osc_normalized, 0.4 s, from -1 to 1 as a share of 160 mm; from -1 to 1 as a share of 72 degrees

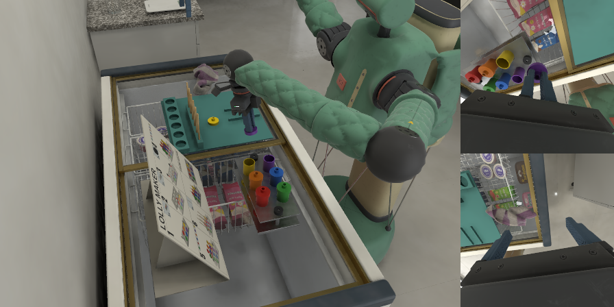R 631 -555 273, 0 0 -100, 0 -100 0, 110. L 600 137 156, -15 14 -98, -68 -74 0, 13. Base. Camera 967 1026 906, -24 -70 -67, -95 32 0

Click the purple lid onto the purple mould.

[0.000, 0.000, 0.000, 0.000, 0.000, 0.000, -1.00, -0.080, 0.420, -0.139, 0.020, 0.022, 0.004, 1.00, 0.000, 0.000, 0.000]
